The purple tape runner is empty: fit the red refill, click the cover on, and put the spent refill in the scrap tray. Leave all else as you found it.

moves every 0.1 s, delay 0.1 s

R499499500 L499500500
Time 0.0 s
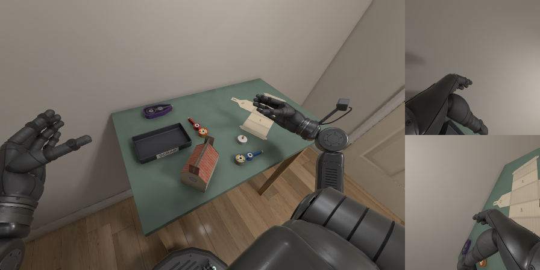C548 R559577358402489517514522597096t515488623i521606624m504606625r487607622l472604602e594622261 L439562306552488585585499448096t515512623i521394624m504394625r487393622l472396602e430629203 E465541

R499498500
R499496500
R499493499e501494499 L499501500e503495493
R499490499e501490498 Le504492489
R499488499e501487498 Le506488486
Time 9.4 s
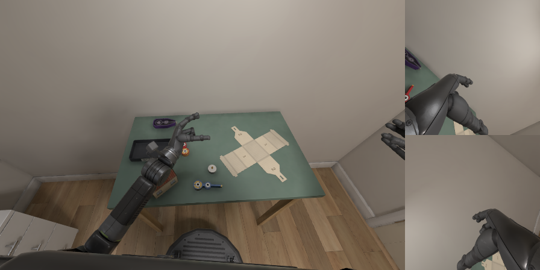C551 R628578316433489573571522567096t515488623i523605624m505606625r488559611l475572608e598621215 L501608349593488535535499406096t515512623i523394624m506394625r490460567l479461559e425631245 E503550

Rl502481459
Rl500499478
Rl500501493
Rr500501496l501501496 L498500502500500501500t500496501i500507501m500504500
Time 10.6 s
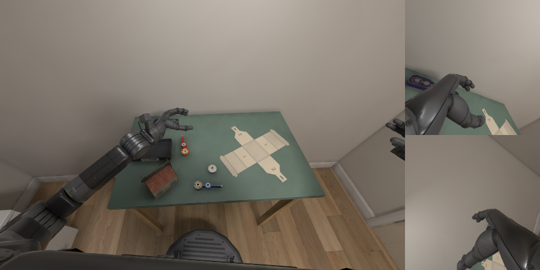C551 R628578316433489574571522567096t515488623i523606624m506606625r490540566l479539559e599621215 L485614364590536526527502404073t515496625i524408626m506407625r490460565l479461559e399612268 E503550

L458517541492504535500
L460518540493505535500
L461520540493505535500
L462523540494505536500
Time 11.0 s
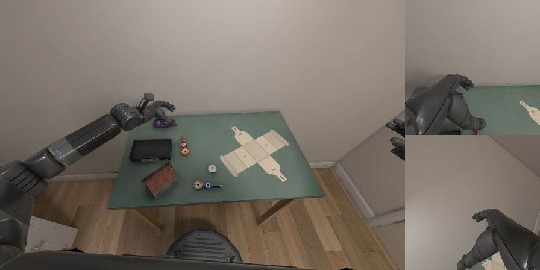C551 R628578316433489574571522567096t515488623i523606624m506606625r490540566l479539559e599621215 L467623380564575515520503402078t515500624i524407626m506407625r490460566l479461560e391590285 E503550

L463528540495505536500
L464531538496506535500
L466532536496505533500
L470531532497504529500
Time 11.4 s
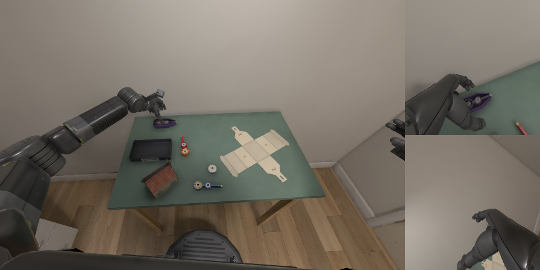C551 R628578316433489574571522567096t515488623i523606624m506606625r490540566l479539559e599621214 L451635394523597506511503401078t515500624i524407626m506407625r490460566l479461560e400583298 E503550

L478529525498503523500e533497521
L485525516499502516500
L493520508
L498515502
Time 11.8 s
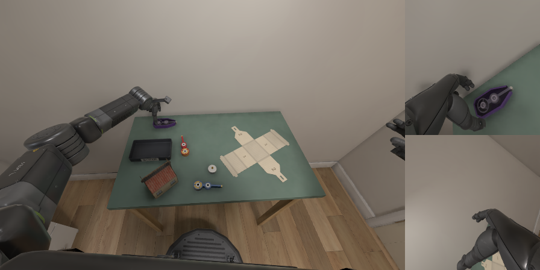C551 R628578316433489574571522567096t515488623i523606624m506606625r490540566l479539559e598621214 L441646403495600502507502400078t515500624i524407626m506407625r490460566l479461560e413582307 E503550

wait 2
L500499500
hold
Lt500498500i500499500m500501500
L499503498500501500500
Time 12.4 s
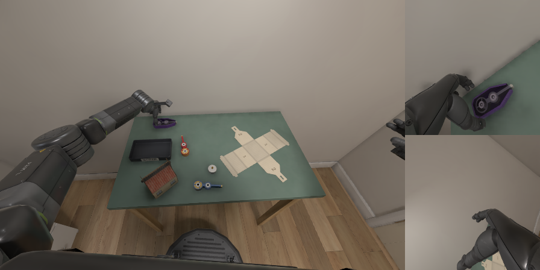C551 R628578316433489574571522567096t515488623i523606624m506606625r490540566l479539559e599621214 L441649403495600502507502400078t515500624i524407626m506407625r490460566l479461560e415583307 E503550

L498509497t500483500i499507500m500508499r500499498l500500498
L497514497501501500500t500498500i500502500m501503500r500499500l500501500
L498516497501501500500i500502500
L499515498r500500501l500500501
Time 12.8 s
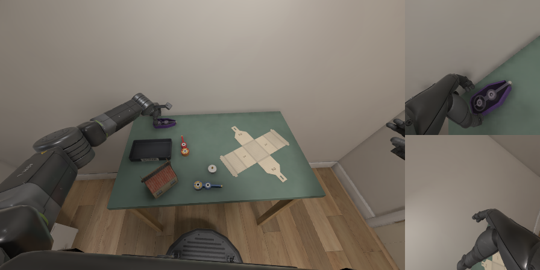C551 R628578316433489574571522567096t515488623i523606624m506606625r490540566l479539559e599621214 L441653403495600503506503400066t515492625i523410626m506411625r490459566l479461559e415585307 E503550

L500511499m500499500
L500506500
hold
L499500500
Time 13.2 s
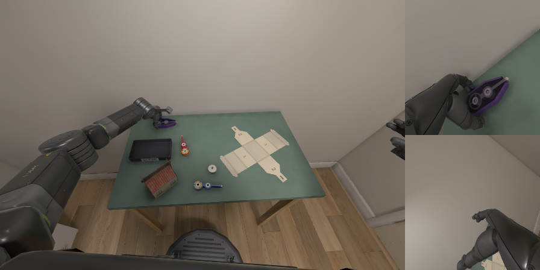C551 R628578316433489574571522567096t515488623i523606624m506606625r490540566l479539559e599621214 L441657402495600503505503400071t515496624i523410626m507410625r490459566l478461560e417587306 E503550

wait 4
L499499499
hold
hold
hold
L499498500t500495500i500502500m500504500
Lt500490500i500507500m500510500
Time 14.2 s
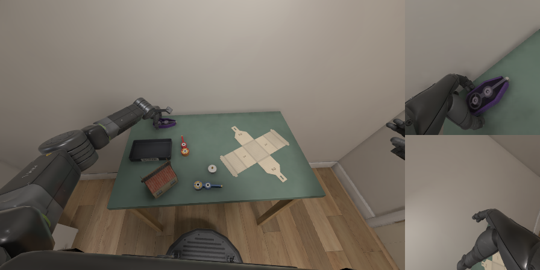C551 R628578316433489574571522567096t515488623i523606624m506606625r490540566l479539559e599621214 L441657402495600503505503400071t515496624i523410626m507410625r490459566l478461560e417587306 E503550

Lt500488500i500510500m500512500
L499500499t500488500i500510500m500512500
Lt500502500i500511500m500499500
Lt500491499i500503499m500504498r500500499l500500499
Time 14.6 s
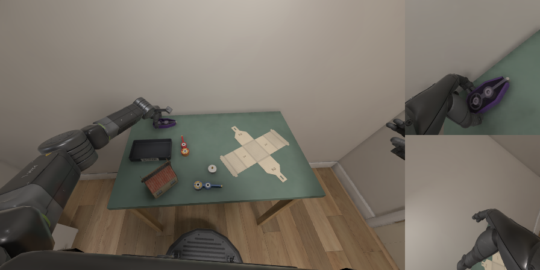C551 R628578316433489574571522567096t515488623i523606624m506606625r490540566l479539559e599621214 L441657402495600503505503400054t515489625i524419626m507420626r490459566l478461560e416587306 E503550

Lt502469494i499511498m499514496r500500497l501500497
Lt505451484i498519496m499522493
Lt505449481i498524495m499525492r500500497l501499497
Lt505448480i498527494m499528491r500500497
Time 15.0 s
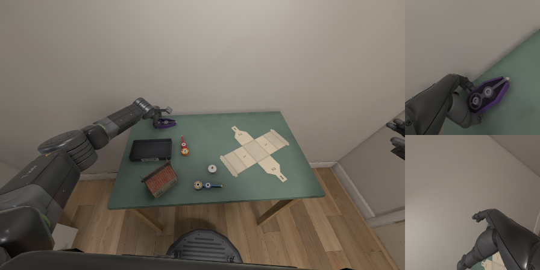C551 R628578316433489574571522567096t515488623i523606624m506606625r490540566l479539559e599621214 L441657402495600503505503400051t515486624i524420625m506420625r490460563l479461557e416587306 E503550

R497500501500499500500t500504501i500493501m500496500 L500496500r500500497l500500498
R492503506501497500500t500510501i500492501m500490500 L500489500r500500497l500500498
R485507513502494500500t500508501i500493500m500488500 L504479499500500499500r500500497l500500498
R476513521504491500500t500506500i501495500m500495500 L513469495500500495500
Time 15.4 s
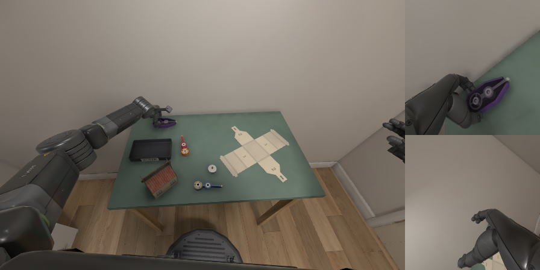C551 R626579318431489572569521569088t515495624i523598625m506599625r490540566l479539559e598622215 L441655402495600503505503400051t515486624i524420625m506420625r490460560l479460554e416587306 E503550

R467519528505488501500t500503500i500498500 L527463490500501491500r500499497l500499498e484488497
R459525535506485501500t500517501i500492501m500493500r500500498l500500499 L540462485500501486500e485490496
R455528539507483501500t500503500i500498500m500499500r500500499l500500501 L551465481500502482500
R454531540507483502500t500498500m501499500r500500501l500500501 L556471478500502480500r499499499l500499499
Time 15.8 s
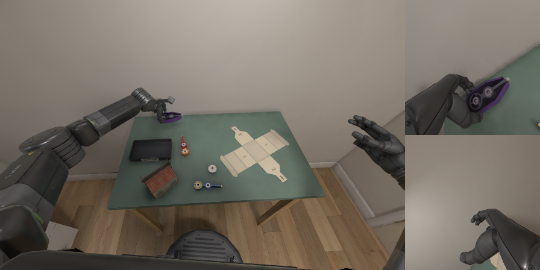C551 R613587329420483558555517582070t515506625i523591626m506592625r490540565l479539559e595625223 L453641398508600503505503400051t515486624i524420625m506420625r491459557l479459552e410583305 E503550

R454533540507483502500r500500501 L558474477500502480500
R454536540507483502500 L559475477500501480500
R456537538506484502500 L559477477500502479500e505508499
R456539537506484502500 L560479477500502479500e507510499
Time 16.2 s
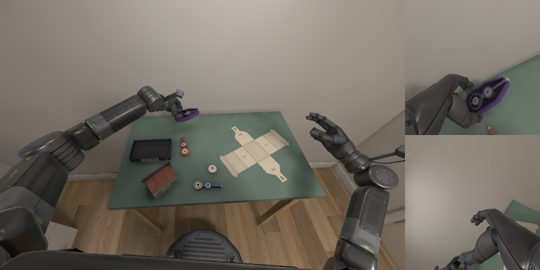C551 R594600344410476535534509594077t515501625i524593625m507593625r490540566l479539560e588629238 L477631389534594503503502400051t515486624i524420625m506420625r490458556l478458551e409585303 E503550

R457539535505485502500 L560481477500502479500e511513499
R460537532505486502500 L562483476500502479500
R464531527504489502500 L561483476500502479500
R468522520503492501500 L562486476500502479500
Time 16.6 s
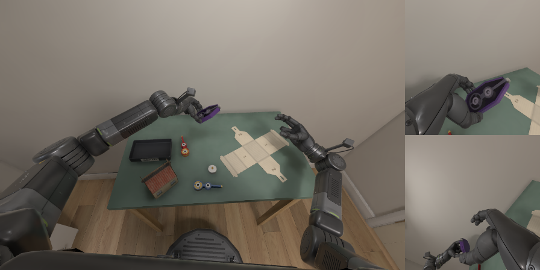C551 R578615357406470514514503599077t515501625i524593625m507593625r490540566l479539560e582627256 L502624380559581502501502400051t515486624i524420625m506420625r490458556l478458551e413590302 E503550

R472513514502494500500 L562487476500501479500
R479504506 L563489476500501478500e532526494
R486498502 L560490476500502479500
L557492478499502480500
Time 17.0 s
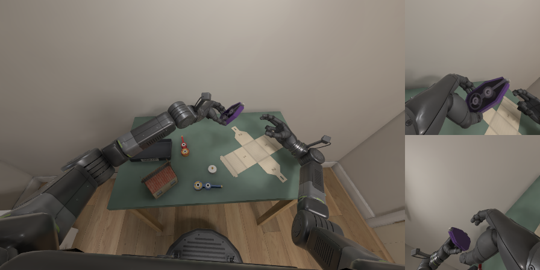C551 R568620361405469506507500600077t515501625i524593625m507593625r490540566l479539560e578624265 L528619371580560501500501400051t515486624i524420625m506420625r490458556l478458551e424600300 E503550

L551493480499501482500
L543494484500501485500
L532496487500501489500
L521496491500500492500
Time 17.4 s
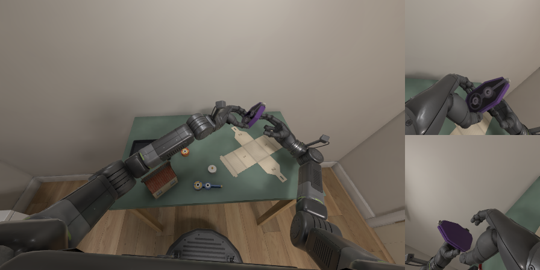C551 R567620362405469507507500600077t515501625i524593625m507593625r490540566l479539560e577625265 L547616364591541498497501400051t515486624i524420625m506420625r490458556l478458551e438609296 E503550

L512498494500500495500
L505498497
hold
L499498499
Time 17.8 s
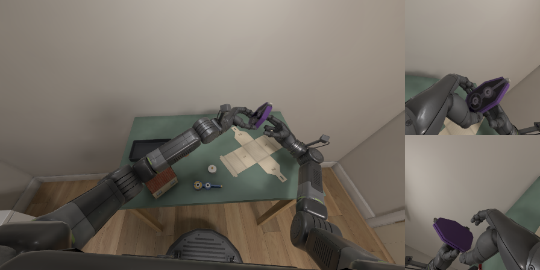C551 R567620362405469507507500600077t515501625i524593625m507593625r490540566l479539560e577625265 L552615363593536498497501400051t515486624i524420625m506420625r490458556l478458551e443612294 E503550

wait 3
R498498498
R498497498
hold
hold
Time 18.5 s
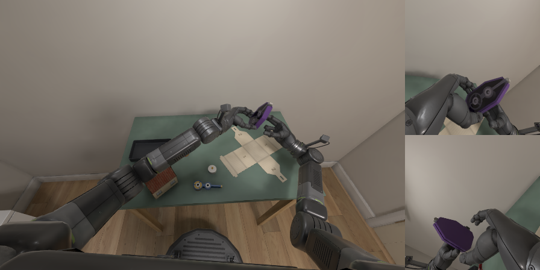C551 R567619361405469507507500600077t515501625i524593625m507593625r490540566l479539560e577625265 L552615363593536498497501400051t515486624i524420625m506420625r490458556l478458551e443612294 E503550

hold
R494498499t500503500i500495500m500496500
R489496499499500501500m500495500
R484495500t500503500i500495500m500495500
R484494500t500503500m500496500
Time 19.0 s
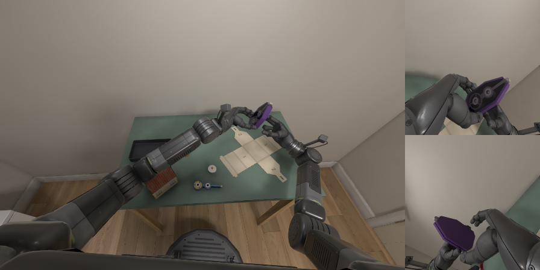C551 R564619361405469507507501600070t515503625i524588625m507589625r490540566l479539560e576626264 L552615363593536498497501400051t515486624i524420625m506420625r490458556l478458551e443612294 E503550

R486494500t500503500e499502496 L499498498
R490496499t500500499m499500500e503501495
R495497499t500508500i500495500m500495499r500500499l500500499e504500497
Rt500501500i500499500m499500500r500501500l500499500e501500499
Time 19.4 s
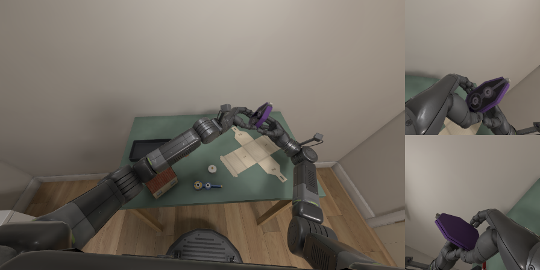C551 R560617362405469507507501600066t515506624i524586625m506586625r490540566l479539560e575627262 L552615362593536498497501400051t515486624i524420625m506420625r490458556l478458551e443612294 E503550

Ri500501500m500501500l500499500
Rt500498500l501500500
hold
Rt500505500i500494500m500494500r500499500
R500499499t500511500i500488500m500488500e504500500
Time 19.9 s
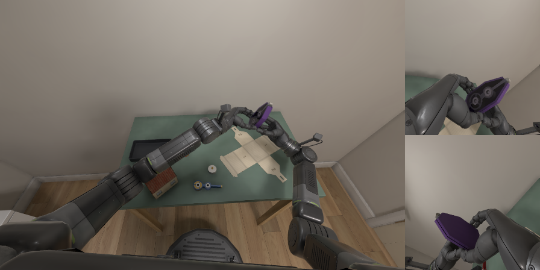C551 R559617362405469507507502600064t515507625i524586625m506586625r490541566l479539560e575627262 L553615362593536498497501400051t515486624i524420625m506420625r490458556l478458551e443612294 E503550

Rt500511500i500488500m500488500e507500499
R499499499t500511500i500501500m500501500
R497498499t500501500i500499500m500499500e506499497 Lt506448479i497526494m500526492r500499499
R495497499m500498499r500501498l500500499e506499497
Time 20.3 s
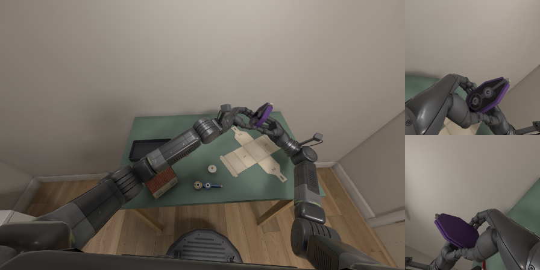C551 R560617362405469507507501600052t515513625i524580626m506580626r490540566l479539559e576626261 L553615362593536498497501400051t515486624i524420625m506420625r490458556l478458551e443612294 E503550

R494497499e506500497
R493497499l500500498e503501497
R493497499r500500499e502501498
hold
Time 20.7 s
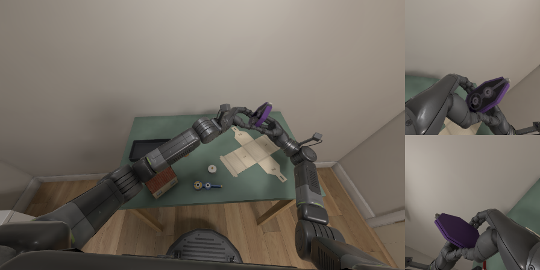C551 R559617362405469507507502600052t515512625i524580626m506580625r490541564l479539558e579626260 L552615362593536498497501400051t515486624i523420625m507420625r490457556l478458551e443612294 E503550

hold
hold
R499500498
R503501498
R503500498
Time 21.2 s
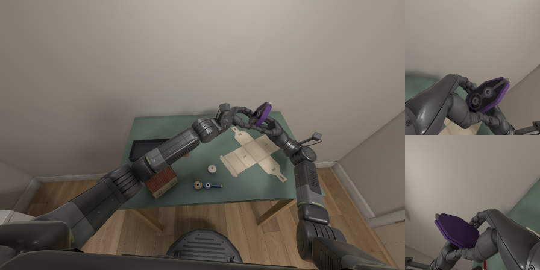C551 R559617362405468507507501600052t515512625i524580626m506580625r490540564l479539557e579626260 L552614362593536497497501400051t515486624i523420625m507420625r490457556l478458551e443612294 E503550

hold
hold
hold
Rt501513499i499492499m500492499r500500499 L498498500
Rt502531493i498484497m500484496r500501498l500501498 L497498500
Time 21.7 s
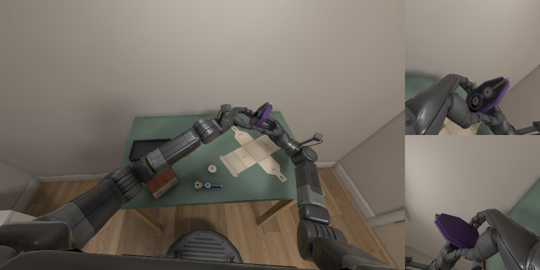C551 R560617362405469507507501600052t515512625i524580626m506580625r490540564l479539557e580626260 L553615362593536498497501400051t515486624i523420625m507420625r490457556l478458551e443612294 E503550

Rt504547484i498475494m499476492r500500497 L498498500
Rt505548481i498473493m499474491l500500498 L499499500
R501500499t506549480i497470492m499471490r499500497l500501498
Rl500501498
